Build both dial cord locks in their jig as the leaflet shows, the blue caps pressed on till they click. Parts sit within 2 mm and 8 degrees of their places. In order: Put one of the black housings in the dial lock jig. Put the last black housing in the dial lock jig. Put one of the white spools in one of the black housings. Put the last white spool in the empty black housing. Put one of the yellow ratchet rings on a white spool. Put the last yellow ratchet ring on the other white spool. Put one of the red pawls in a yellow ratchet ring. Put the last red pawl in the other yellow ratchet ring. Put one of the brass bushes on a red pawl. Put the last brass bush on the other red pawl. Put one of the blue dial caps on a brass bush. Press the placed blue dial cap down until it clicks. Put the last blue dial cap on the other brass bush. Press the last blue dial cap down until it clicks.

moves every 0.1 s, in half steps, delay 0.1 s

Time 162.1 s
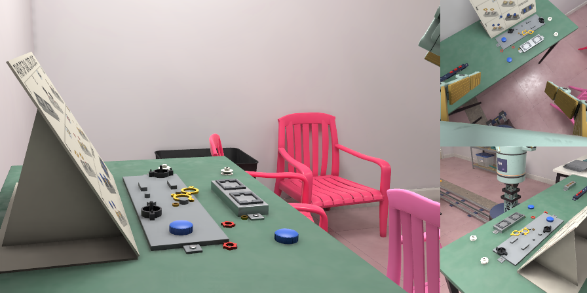C512 R574502426457590509542511590176e666329380

hold
R494504501
R486508503500498502500
R469514507503498503500
R451520511503496505500
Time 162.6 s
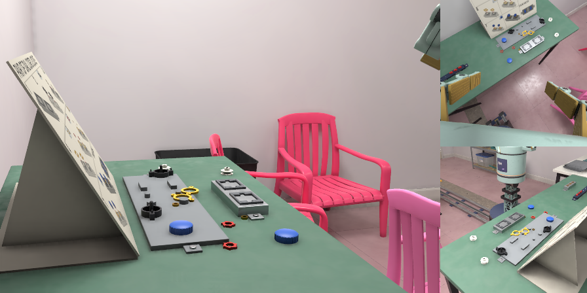C512 R571503427456589509541511591176e663330382

R440524514504496507460
R436526517504496509460
R436524515506496509460
R430524519507494511460
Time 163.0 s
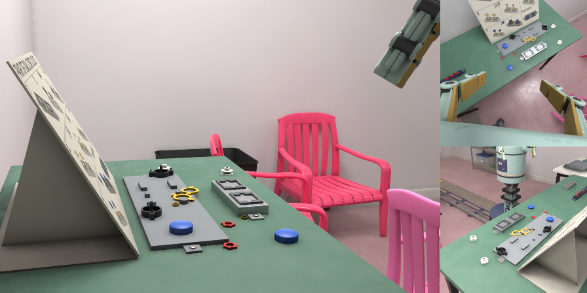C512 R558509429452587510537510592139e653336387

R423528520505494511460
R415530522505494513460
R407534522508494515460
R403536525510494514460
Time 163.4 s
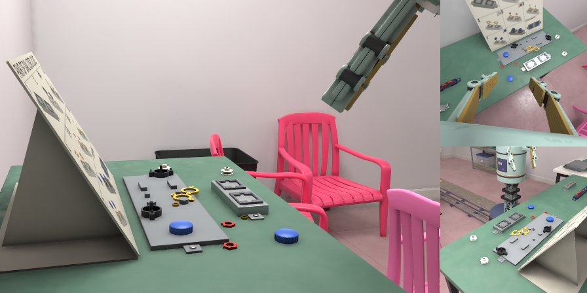C512 R541517433446583511532509594081e640346392

R404538527508492515465
R403540525508492515500
R403540525508492517500
R403538523508494517500
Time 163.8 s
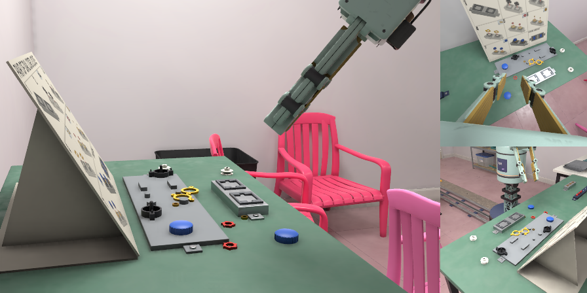C512 R521526438439578511526507596047e625358398

R401540525508494517500
R401540525508494517500
R403540523508494517500
R405540523508492515500
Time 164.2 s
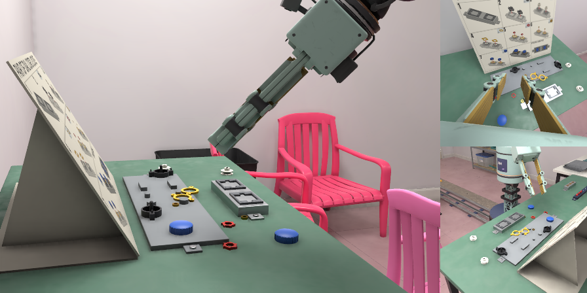C512 R501534443431572512521504598047e613373403

R405540523508492515500
R407542522508494517500
R416546520508494515500
R432548516507496513500
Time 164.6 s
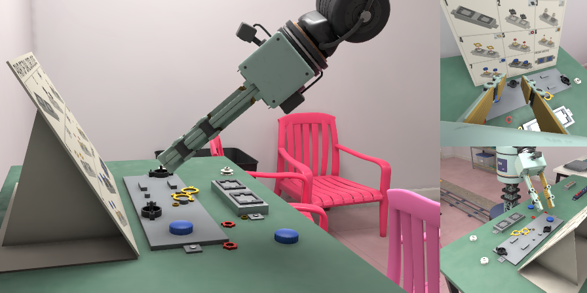C512 R481544447425566511515501599047e601389407

R459546510504498509500
R479540505
R493526504
R498516500
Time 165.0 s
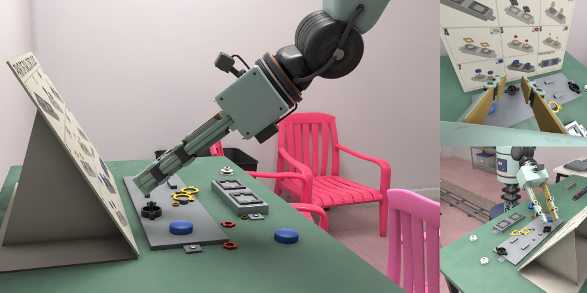C512 R475552448423563511514500599047e596399410

R500506500
R500504500500500502500
hold
hold
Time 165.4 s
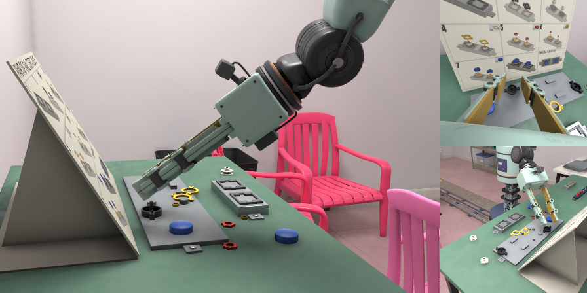C512 R475553448422562511514500599047e596400410

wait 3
R500502502500500500470
R500504502
R500506502
R500508500
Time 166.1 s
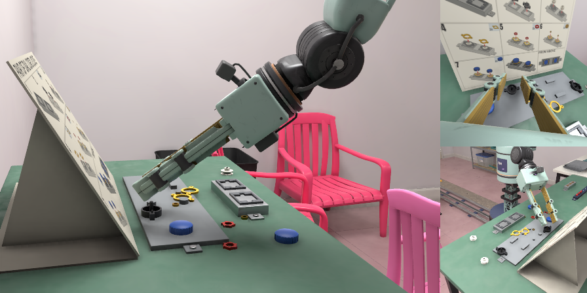C512 R475554448422562511514500599034e595401410

R500514500
R500518500
R500516500
R500510500
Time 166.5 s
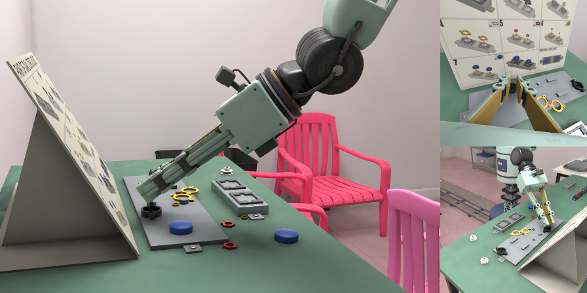C512 R475557448422562511514500599017e594403411

R500504500
hold
R500500500500500500484
hold
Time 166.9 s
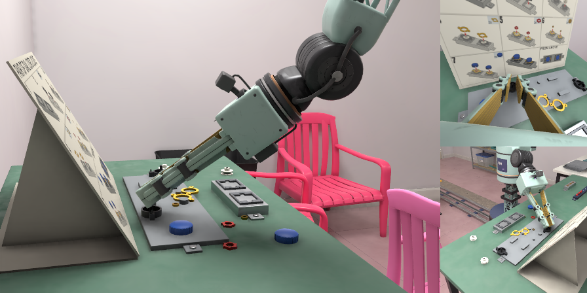C512 R475558448422562511514500599016e594404411

hold
hold
hold
hold
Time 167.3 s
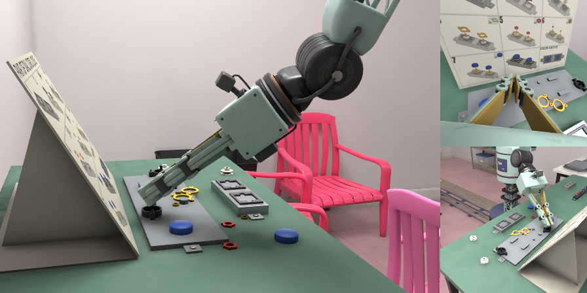C512 R475558448422562511514500599005e594404411

R500490500
R502478501
R511458504
R525448509500498498500
R548454520500496498500
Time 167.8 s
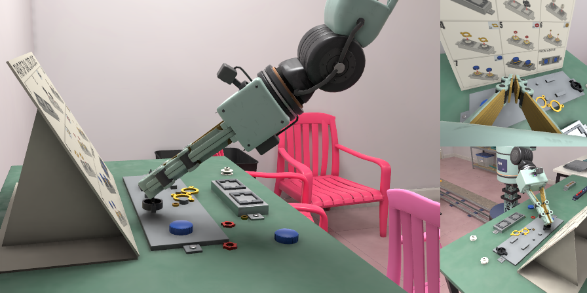C512 R477552449422562511514500599005e598397410

R570470529500494500500
R586484535498492500500
R595492537498490500500
R597494539498490499500
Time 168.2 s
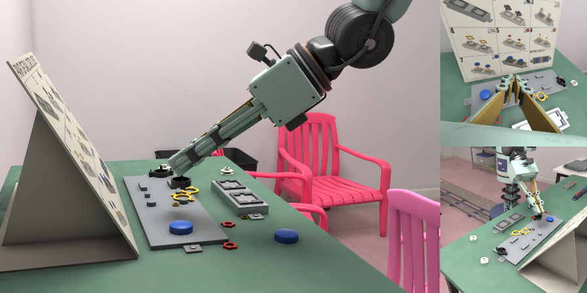C512 R492545455422562509511499599005e608389418

R595496537498490499500
R586506533498492499500
R571520531500494500500
R546534520500496500500
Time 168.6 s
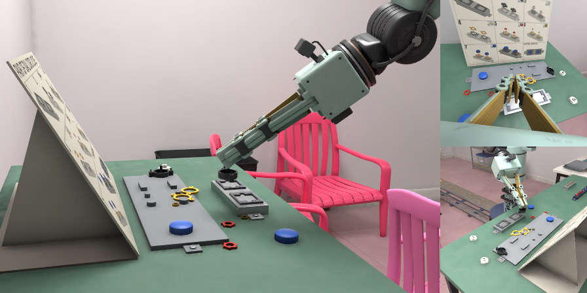C512 R511545463421562504505500600005e617387429

R523538509
R507532503
R502518501
R502506500
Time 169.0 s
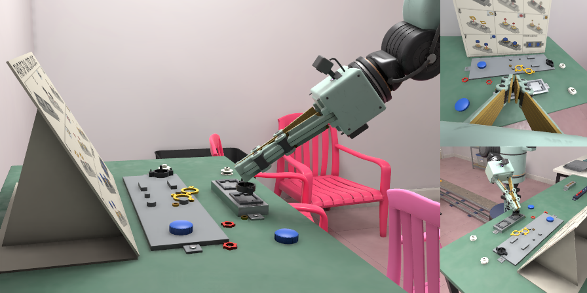C512 R515552465421561503504500600005e617391432

R500504500
R500504500
R500502500
hold
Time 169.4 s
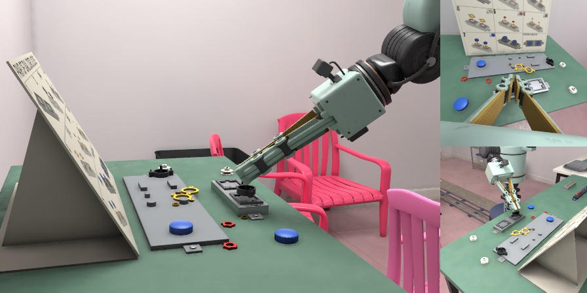C512 R515553465421562503504500600005e617392432

hold
hold
R500502498
R500504498
R500508500
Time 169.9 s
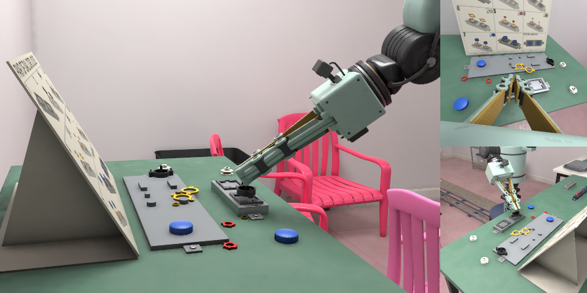C512 R515553465421562503504500600005e616392432

R500510500
R500510500
R500508500
hold
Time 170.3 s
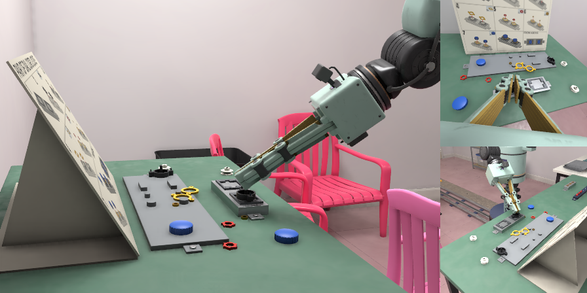C512 R515555465421562503504500600005e616394433

R500502500
hold
hold
R500500500500500500510
R500500500500500500508
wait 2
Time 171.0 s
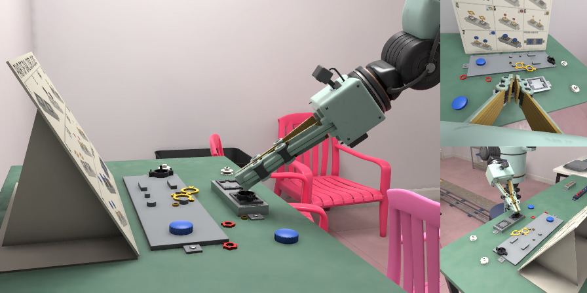C512 R515555465421562503504500600014e616394433

hold
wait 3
R500490500
R499476502
R490456511500498500500
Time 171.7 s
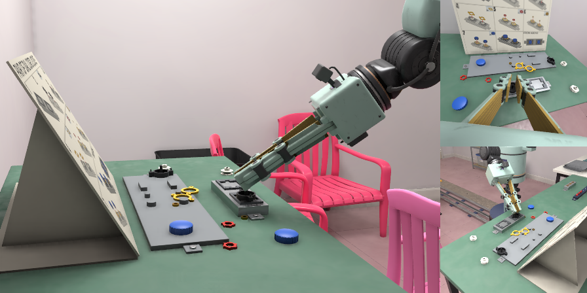C512 R515553465421561503504500600014e616392432

R477446526500496500500
R456460547500494500500
R439482566500492500532
R428502579499492502500
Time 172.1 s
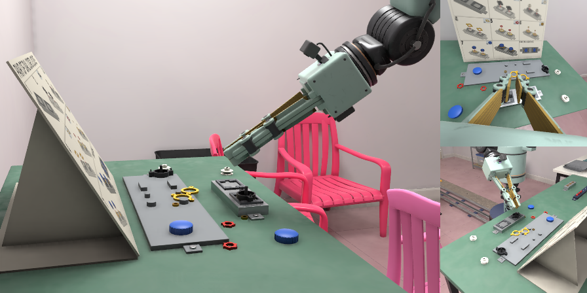C512 R507545474422562500500500600014e618391434

R427500583499492504500
R425502583501492506500
R423504584501492506500
R421502584501492506500
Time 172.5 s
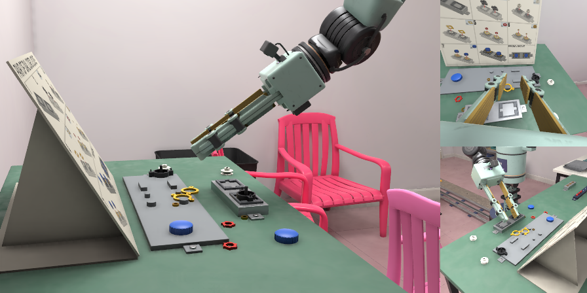C512 R491546491421561493492501600046e615406443

R423504582501492506500
R427508575502494508500
R436516567502496508500
R454528548502498508500
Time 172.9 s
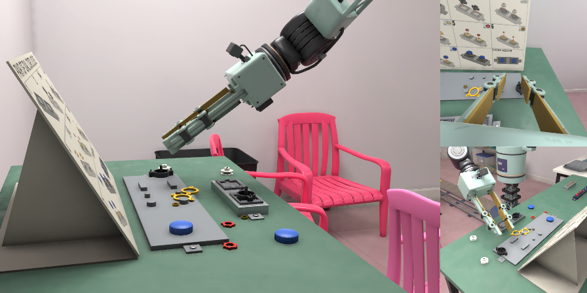C512 R475548508422561487485501599046e611427451

R473536527
R488530509
R494518501
R498510499
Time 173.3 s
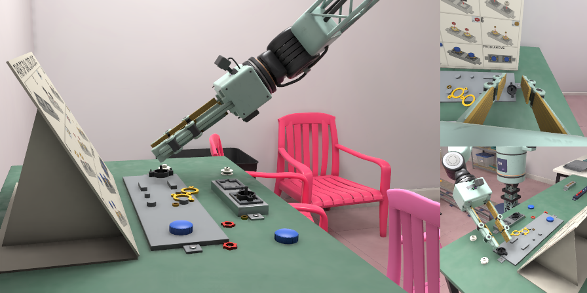C512 R473554510420559487485501599046e610436453

R500506500
R500504500
hold
hold
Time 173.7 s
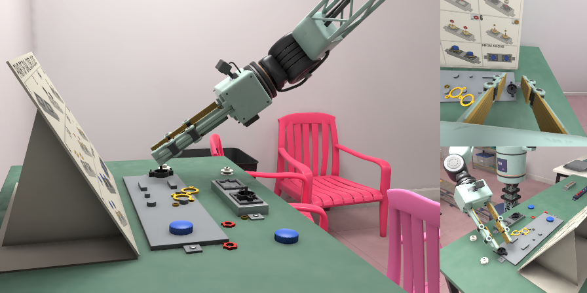C512 R473554510420558488486500599046e610437453

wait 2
R500502500500500500470
R498504499
R498506499
R500508500
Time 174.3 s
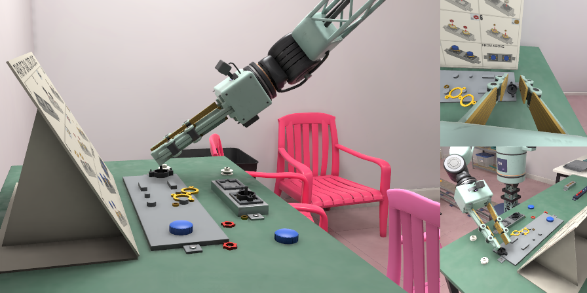C512 R473555510420559488486500599021e609437453

R500512502
R500516500
R500516500
R500512500
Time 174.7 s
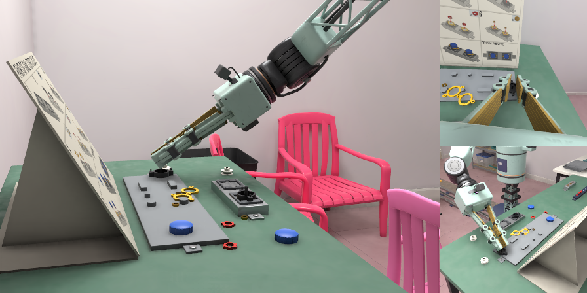C512 R473558510420559488486500599016e609439453

hold
hold
R502500500500500500484
hold
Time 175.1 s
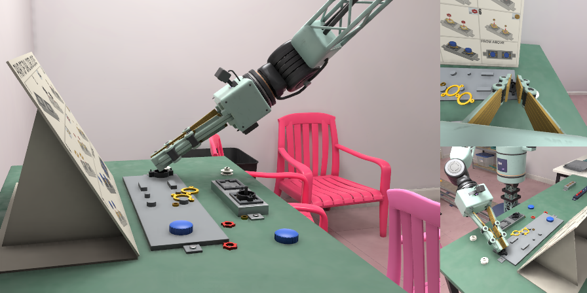C512 R473559510420558488486500599015e609440453

R500500500
hold
hold
hold
R500490500
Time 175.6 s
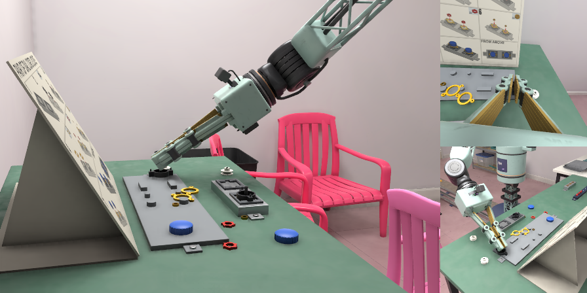C512 R473558510420558488486500599005e609440453

R500476500
R503450497500502498500
R507432494499506496500
R515432486496516493500
